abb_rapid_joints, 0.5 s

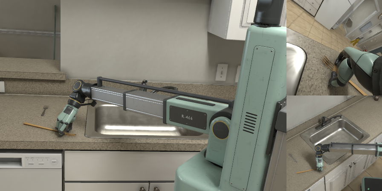R joints 3 84 194 194 38 -89 -118, 824 70 912, 20 6 -98, -32 95 -1, 13, tips 17 26 106, 18 66 108, 6 44 74, -10 40 66. Torso joints 691. Camera -298 988 1600, 56 -76 -31, -79 -61 8
MoveAbsJ [3.1,83.7,194.1,194.1,38.1,-88.8,-118.5], vmax, fine, tool0;
g_MoveTo 13.4;
Set_thumb [16.8,26.4,106.0];
Set_index [17.6,66.1,107.9];
Set_middle [6.2,43.6,74.1];
Set_ring [-10.2,40.3,66.1];
Set_torso [691.4];

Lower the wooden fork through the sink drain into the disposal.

g_MoveTo 7.6;
Set_thumb [17.7,32.2,104.3];
Set_index [18.8,56.8,104.8];
Set_middle [6.2,43.7,74.2];
Set_ring [-10.2,40.2,65.5];
